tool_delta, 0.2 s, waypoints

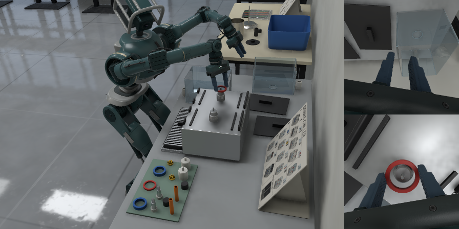R 179 925 1635, 15 96 -22, -83 0 -56, 55. L 339 913 1981, 49 86 -14, 48 -14 86, 26. Base. Camera 1158, -4 55 84, 100 7 0

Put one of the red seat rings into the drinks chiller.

R498501505500500500490 L500500500
